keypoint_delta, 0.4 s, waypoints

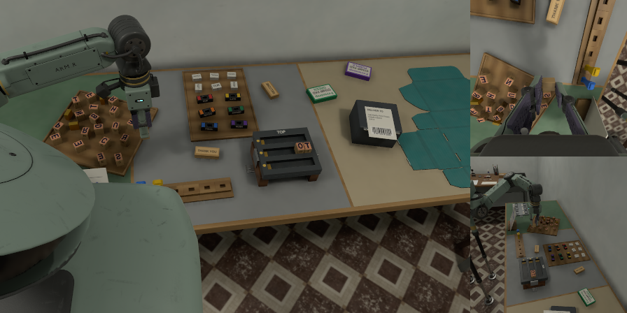R -172 735 635, 0 100 -6, 27 -6 -96, 23. Base. Camera 865, 6 80 60, 100 -7 0

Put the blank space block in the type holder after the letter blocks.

R654501503507500488501498497
